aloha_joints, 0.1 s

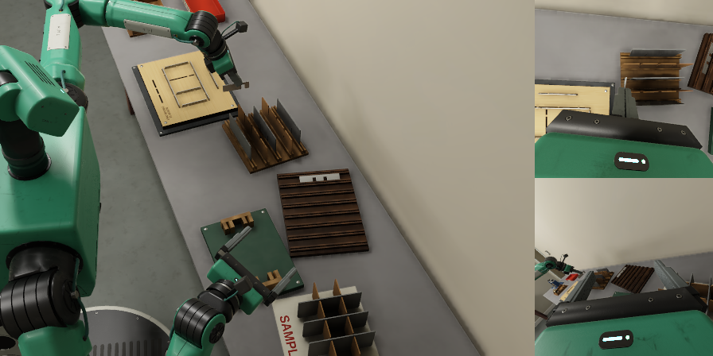R joints 17 41 -6 143 -122 52 26, 491 -153 291, 68 72 -10, 66 -67 -33, 110. L joints 72 95 -72 118 -102 68 33, 495 533 155, 42 5 -91, 13 -99 0, 0. Torso joints 578. Base. Camera 380 -934 1399, 9 66 -75, 99 -13 1
[1.249, 1.658, -1.251, 2.062, -1.784, 1.182, 0.584, 0.00, 0.298, 0.711, -0.108, 2.498, -2.124, 0.901, 0.459, 1.00, 0.578, 0.000, 0.000, 0.000]

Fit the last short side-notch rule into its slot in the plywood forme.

[1.299, 1.782, -1.326, 2.053, -1.732, 1.136, 0.478, 0.00, 0.298, 0.710, -0.109, 2.498, -2.125, 0.901, 0.459, 1.00, 0.578, 0.000, 0.000, 0.000]
